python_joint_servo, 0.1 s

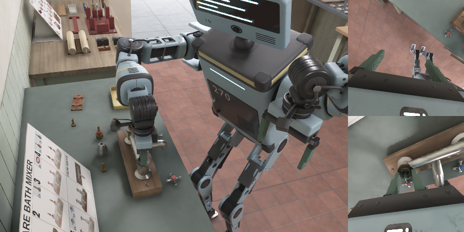R joints 122 10 -96 82 -83 86 -81, 518 -1 122, 0 0 -100, -48 -88 0, 30. L joints 25 123 28 119 131 -95 39, 339 351 342, 0 0 -100, 0 -100 0, 110. Torso joints 420. Base. Camera 900 587 850, -51 -60 -62, -79 62 5
right.servo_j([2.126, 0.175, -1.683, 1.424, -1.442, 1.500, -1.409])
right.gripper.move(0.030)
left.servo_j([0.433, 2.140, 0.489, 2.069, 2.294, -1.656, 0.678])
left.gripper.move(0.110)
torso.move(0.420)
base.move(0.000, 0.000, 0.000)

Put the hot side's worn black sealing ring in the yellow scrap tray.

right.servo_j([2.173, 0.204, -1.648, 1.455, -1.406, 1.547, -1.404])
right.gripper.move(0.028)
left.servo_j([0.434, 2.141, 0.489, 2.070, 2.295, -1.656, 0.679])
